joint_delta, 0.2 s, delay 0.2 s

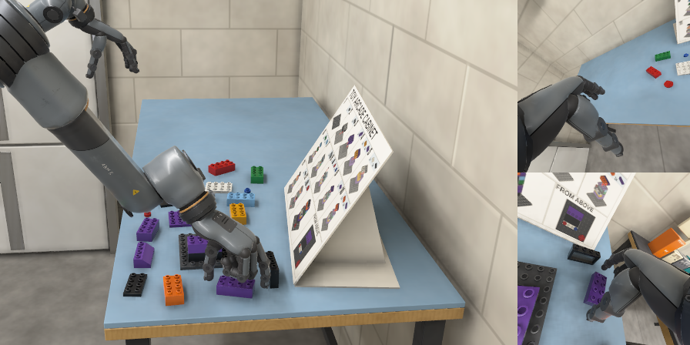R joints 5 85 -59 97 14 -43 122, 422 -560 30, 1 0 -100, 56 -83 0, 57, tips 17 -4 123, 28 96 125, 6 44 74, -13 40 67. L joints 17 23 -30 123 6 -95 41, 528 121 248, 0 0 -100, -100 0 0, 96, tips 17 13 122, 29 -106 123, 6 -107 125, -18 -107 121. Torso joints 793. Base. Camera -115 -1295 617, 57 72 -39, 79 -61 2

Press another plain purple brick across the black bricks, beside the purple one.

R500482499481490503501501t500500500i500500500m500500500r500500499 B500500500
